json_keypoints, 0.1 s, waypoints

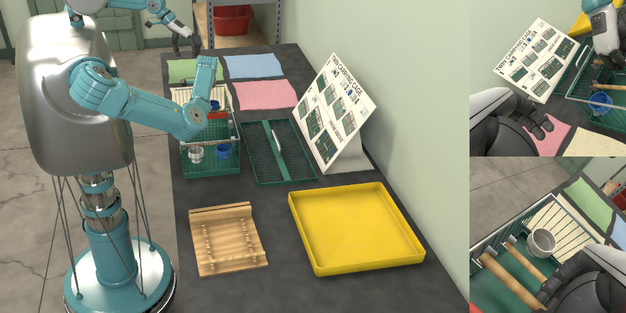R 430 79 925, -5 -22 -98, 18 96 -22, 7, tips 15 35 124, 21 56 125, 4 56 125. L 446 340 1043, 7 -5 -100, -78 62 -9, 56, tips 15 -12 125, 21 -82 126, 4 -82 126. Base. Camera 26 -1385 1855, 27 75 -60, 94 -34 -1
{"right": {"points": [435.9, 105.3, 1041.8, 428.0, 66.5, 927.7, 432.7, 92.0, 921.8], "thumb": [15.4, 34.7, 124.1], "index": [20.9, 56.1, 125.3], "middle": [3.8, 56.3, 125.4]}, "left": {"points": [437.7, 346.4, 1162.6, 416.5, 363.7, 1039.8, 475.2, 316.7, 1046.3], "thumb": [14.7, -11.5, 124.8], "index": [21.1, -81.9, 125.6], "middle": [3.8, -82.1, 125.9]}, "base": [0.0, 0.0, 0.000]}

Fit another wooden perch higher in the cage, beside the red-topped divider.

{"right": {"points": [435.7, 104.3, 1037.0, 428.4, 69.8, 921.9, 432.2, 88.9, 917.6], "thumb": [17.3, 52.4, 118.0], "index": [20.2, 45.0, 120.8], "middle": [4.3, 49.7, 122.4]}, "left": {"points": [438.2, 346.1, 1162.3, 417.1, 363.3, 1039.5, 475.7, 316.4, 1045.9], "thumb": [14.6, -11.7, 124.8], "index": [21.1, -82.2, 125.6], "middle": [3.8, -82.2, 125.9]}, "base": [0.2, 0.0, 0.000]}
